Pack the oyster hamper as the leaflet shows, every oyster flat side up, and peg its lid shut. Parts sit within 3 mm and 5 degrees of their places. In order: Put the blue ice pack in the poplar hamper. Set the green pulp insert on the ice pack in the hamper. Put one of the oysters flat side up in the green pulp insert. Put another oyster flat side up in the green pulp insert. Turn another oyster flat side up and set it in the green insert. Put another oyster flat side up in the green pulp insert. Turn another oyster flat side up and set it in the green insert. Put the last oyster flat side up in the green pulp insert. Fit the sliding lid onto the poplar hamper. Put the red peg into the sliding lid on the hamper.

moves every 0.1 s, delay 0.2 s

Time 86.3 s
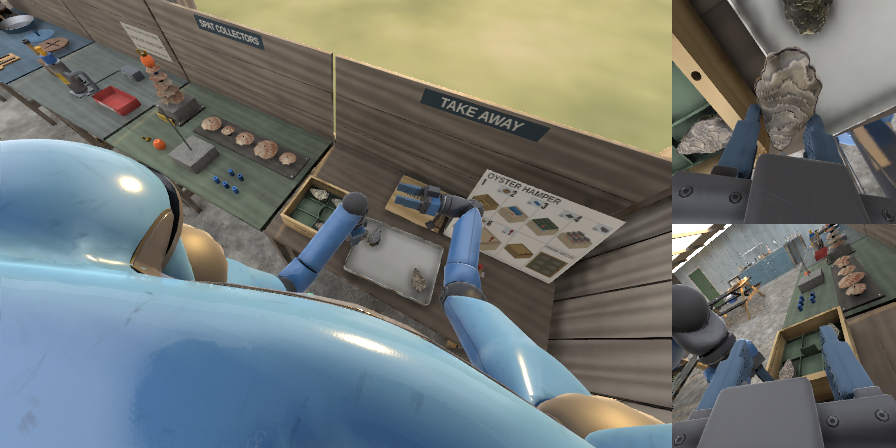C562 R552654360405501532531533589066e575638270 L515695339502600500530500404043e464651277

L471489544501535502500
L472492542500534502500
L474495539500531501500
L479500531501524501500
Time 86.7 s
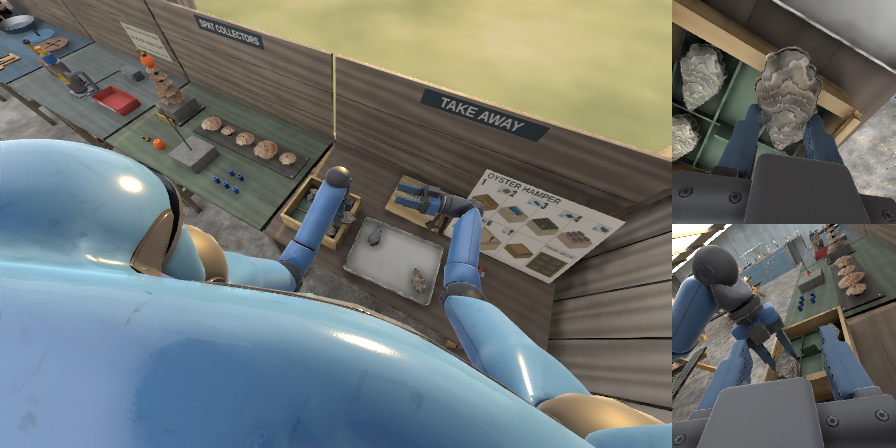C562 R552654360405501532531533589066e575638270 L504690356501600501484501401042e466649287

L486505521501517501500
L493509510500510501500
L498510503
L500506499
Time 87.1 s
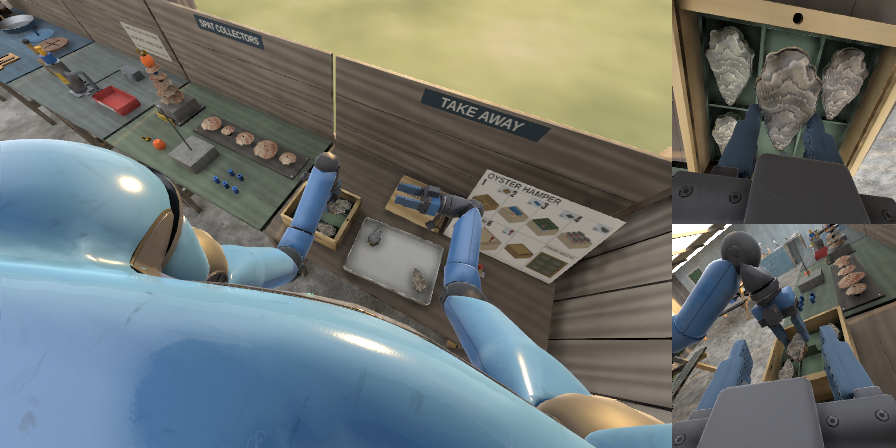C562 R552654360405501532531533589066e575638270 L494691370500600500448500415042e467646296

hold
hold
hold
L500506499
L500513498500501499500
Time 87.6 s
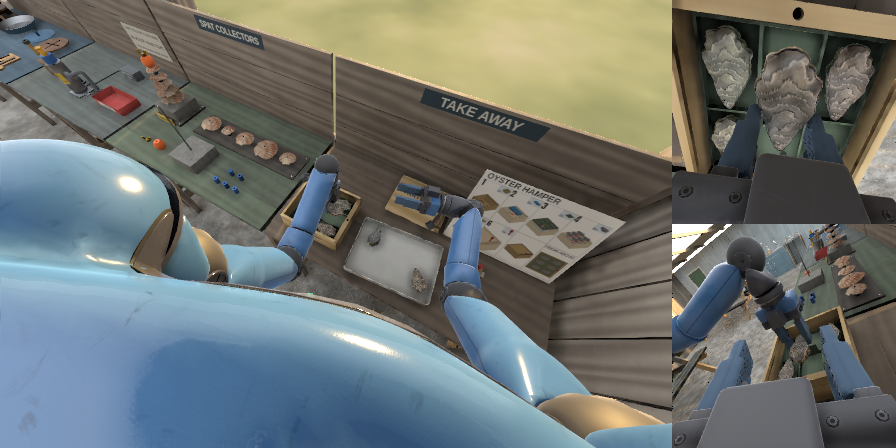C562 R552654360405501532531533589066e575638270 L494693371499600500446500416042e467646296

L500516498
L499516500
L500519500
L500522500
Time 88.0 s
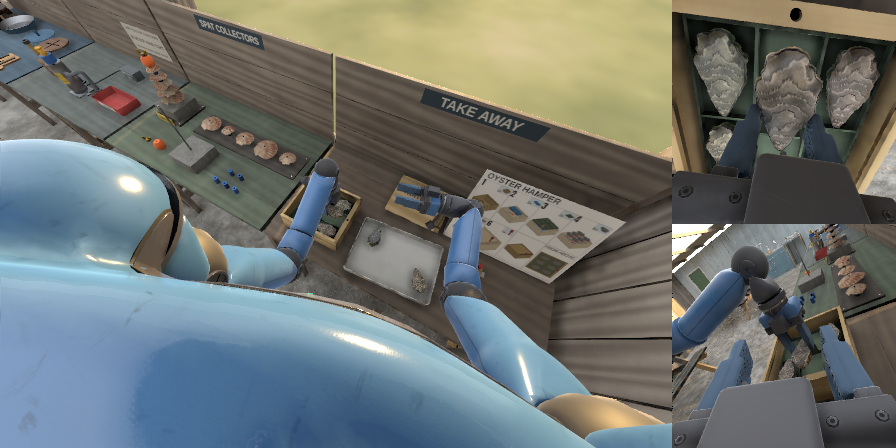C562 R552654360405501532531533589066e575638270 L494698370500600500446500416042e466647295

L500520500
L500514500
L500507500
hold
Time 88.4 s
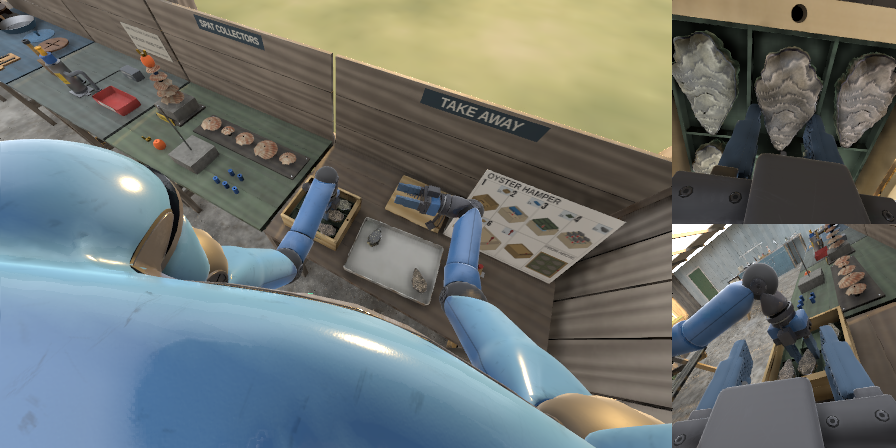C562 R552654360405501532531533589066e575638270 L494707370500600500446500416042e466647295

hold
L500499499500500500510
L500499499500500500504
hold
hold
